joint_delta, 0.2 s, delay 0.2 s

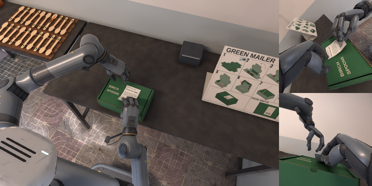R joints -26 13 -28 123 -130 -8 152, 475 -10 894, 77 47 -44, 56 -15 82, 0, tips 17 36 122, 24 48 123, 6 50 124, -13 53 120. L joints 51 50 -39 108 90 -74 -28, 565 56 908, 1 0 -100, -8 100 0, 24, tips 16 -26 124, 25 -67 125, 6 -67 124, -14 -68 121. Torso joints 569. Base. Camera 144 -185 1659, 45 14 -88, 31 -95 0

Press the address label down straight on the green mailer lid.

R498503500503501499500500t501512496i499489495m500496497r500501500 L500500500500500500500501t500500500i500500500r500500500 B500500500
